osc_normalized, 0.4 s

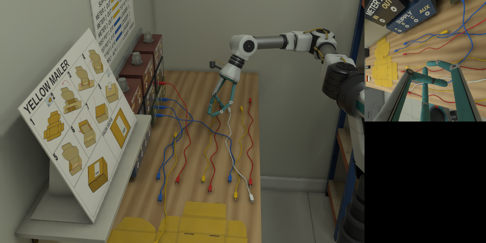R 437 -458 148, 56 25 -79, -72 -33 -61, 37, tips 0 53 154, 9 6 199, -9 5 200. Base. Camera 891 946 1038, -20 -82 -53, -97 25 -3

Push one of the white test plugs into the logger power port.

[-0.142, 0.572, -0.169, 0.002, -0.004, 0.404, 0.58, 0.000, 0.000, 0.000, 0.000, 0.000, 0.000, 0.000, 0.000, 0.000, 0.000, 0.000, 0.000]
